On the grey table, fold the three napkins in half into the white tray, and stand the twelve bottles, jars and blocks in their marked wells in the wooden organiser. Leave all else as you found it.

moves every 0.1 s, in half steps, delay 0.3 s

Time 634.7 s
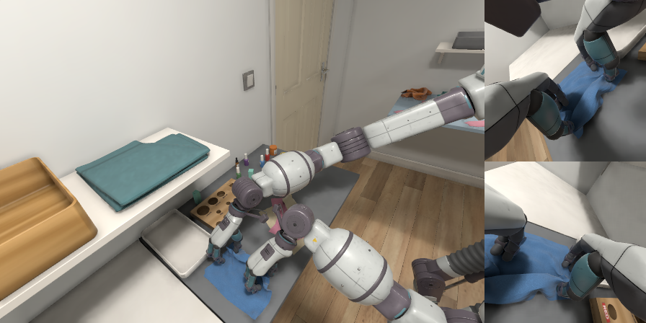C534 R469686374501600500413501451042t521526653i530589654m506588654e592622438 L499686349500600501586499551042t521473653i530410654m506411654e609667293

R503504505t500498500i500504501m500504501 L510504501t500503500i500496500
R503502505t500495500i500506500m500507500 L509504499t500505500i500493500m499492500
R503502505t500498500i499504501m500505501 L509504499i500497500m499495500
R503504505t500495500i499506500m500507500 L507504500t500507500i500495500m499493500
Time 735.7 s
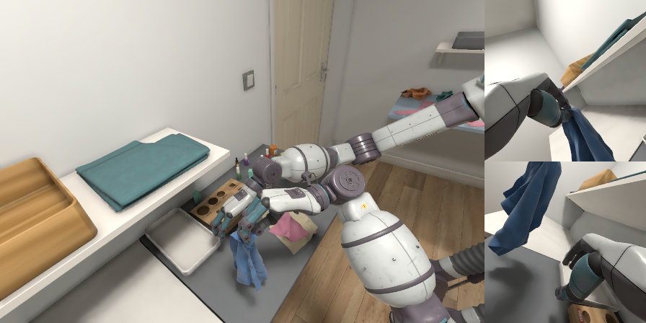C534 R473664380470593479424463447055t521520653i530596654m506596654e612637451 L492614337432567472562574526000t522447653i530430656m506433654e595651269

R507488507483502484500t500504500i500498500m500499500 L501492502502526487500
R508488505482504483500t501509499i500494500m500496500 L502494503500528486500
R509490506482504483500t500501500i500499500m500499500 L502494503502530485500e497472450
R508488505482502483500t500505500i500497500m500497500 L501492502502530485500
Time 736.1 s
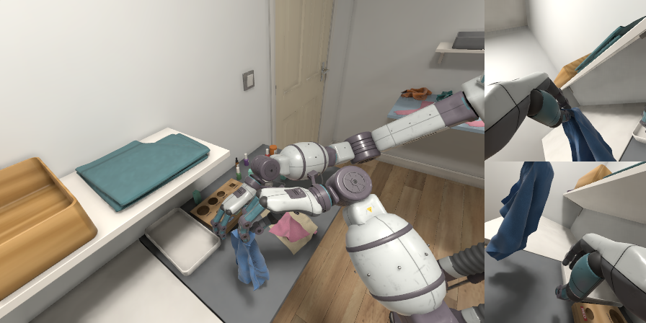C534 R475663381477593472420465451052t521522653i530594654m506595654e611636452 L492613338433572480569570519000t522447653i530430656m506433654e595650265

R508490505481502481500t499496500i500501500m500499500 L499492503502530485500
R507488503481502481500t500498500 L499492503503530486500
R508488505482504483500 L499492503503530486500
R507490503482504483500 L499492503502530485500
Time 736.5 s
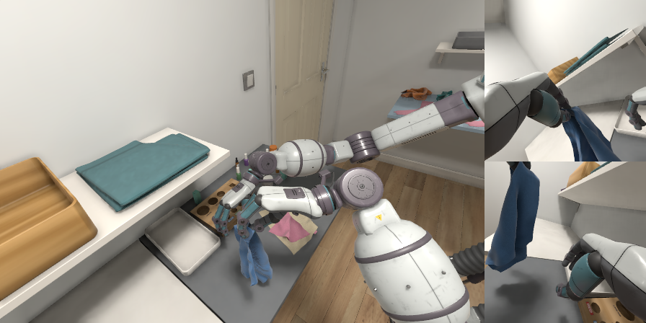C534 R477660381489590459415470458043t522528653i530591654m506592654e611635452 L493612340439579496579561501000t522447653i530430656m506433654e594643253

R507490503481504484500 L499492503499530487500
R507488503476504484500 L499492503498530489500
R509490504476506484500 L500496504498530489500
R509490504476506484500 L499496506496532490500e491454459
